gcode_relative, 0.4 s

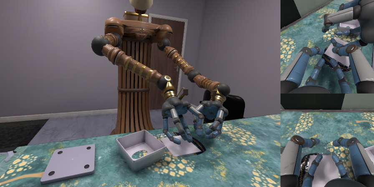R 946 -60 82, 77 0 -63, -44 -71 -55, 66, tips 0 -47 178, 38 0 177, 0 38 177, -38 0 177. L 909 58 70, 42 -71 -56, -41 -70 59, 43, tips 0 36 179, 28 0 179, 0 -27 179, -28 0 179. Camera 1316 -380 365, -92 30 -24, 30 95 4

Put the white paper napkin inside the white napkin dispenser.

T1 G91 G1 X0.9 Y-1.2 Z-0.3 A0.0 B0.0 C0.0 S67.3
T1 M100 (thumb) 0.0 0.6 1.4
T1 M100 (index) 6.7 0.0 2.8
T1 M100 (middle) 0.0 7.4 2.8
T1 M100 (ring) -7.6 0.0 2.8
T2 G91 G1 X0.8 Y-0.7 Z-0.3 A0.0 B0.0 C0.0 S18.5
T2 M100 (thumb) 0.0 -7.7 -2.0
T2 M100 (index) -10.3 0.0 -4.2
T2 M100 (middle) 0.0 7.7 -3.4
T2 M100 (ring) 9.7 0.0 -3.3
